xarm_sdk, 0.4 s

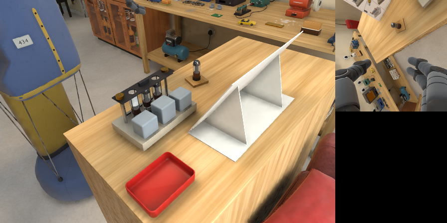R 557 328 336, 39 47 -79, -65 -48 -60, 95, tips 0 -64 177, 15 53 178, -15 53 178. Camera 1226 -464 593, -48 60 -63, 81 58 -7
arm.set_servo_cartesian([556.9, 328.2, 336.1, -143.1, 6.6, -48.5])
arm.set_gripper_position(529)
arm.move_thumb(0.0, -64.3, 176.7)
arm.move_index(15.2, 53.0, 178.0)
arm.move_middle(-15.2, 53.0, 178.0)

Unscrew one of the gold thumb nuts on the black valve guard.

arm.set_servo_cartesian([601.8, 279.0, 318.9, -157.6, 26.8, -92.6])
arm.set_gripper_position(345)
arm.move_thumb(0.0, -49.7, 176.7)
arm.move_index(15.2, 32.5, 160.6)
arm.move_middle(-15.2, 32.5, 160.6)
